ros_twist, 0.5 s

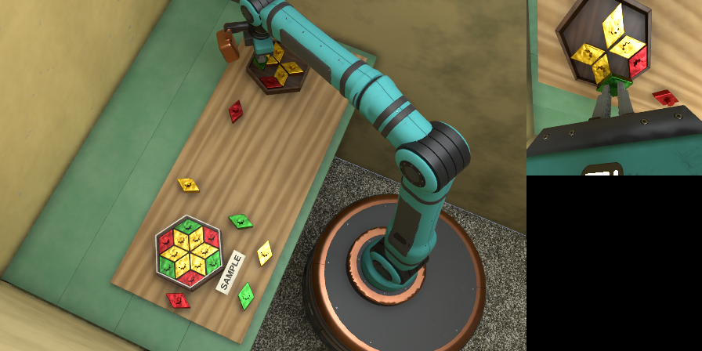R 670 -252 100, -1 0 -100, -62 78 0, 13. Camera 300 489 1403, 14 -31 -94, -89 -46 2

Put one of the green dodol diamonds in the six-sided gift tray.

twist: {linear: {x: 0.008, y: 0.002, z: -0.027}, angular: {x: 0.01, y: -0.01, z: -0.04}}
gripper: {position: 0.010}
